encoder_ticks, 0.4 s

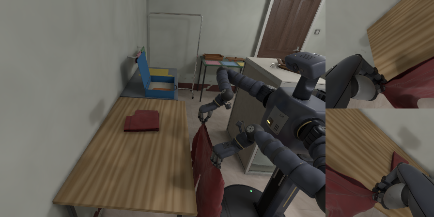R joints 105 51 -103 136 54 -80 90, 459 -152 991, 6 0 -100, 100 0 6, 0, tips 16 39 125, 22 51 126, 4 47 125, -13 47 121, -27 49 109. L joints 97 59 -95 137 54 -81 82, 458 185 991, 5 0 -100, -100 0 -5, 0, tips 12 -42 124, 22 -50 126, 2 -51 126, -12 -47 122, -28 -49 109. Torso joints 667. Base. Camera 733 778 1607, -1 -87 -50, -100 -1 4
3237,2629,875,3594,2662,1137,3072,0,16,39,125,22,51,126,4,47,125,-13,47,121,-27,49,109,3154,2718,967,3603,2660,1130,2977,0,12,-42,124,22,-50,126,2,-51,126,-12,-47,122,-28,-49,109,667,0,0,2048

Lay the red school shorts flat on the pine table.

3123,2614,812,3576,2497,1168,3126,0,21,80,102,18,25,114,6,36,119,-13,47,121,-27,49,109,3043,2707,900,3584,2494,1181,3029,0,21,-81,101,18,-26,113,5,-38,119,-12,-47,122,-28,-49,109,668,0,0,2048
